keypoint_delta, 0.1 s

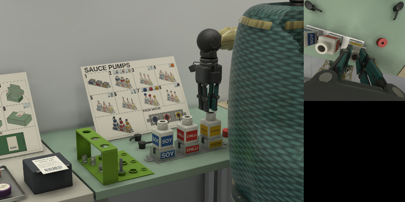R 195 504 1725, 0 100 1, 88 0 48, 22. Camera 660, 0 27 96, 100 1 0

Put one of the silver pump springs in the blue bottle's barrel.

R470488487501501506505500499
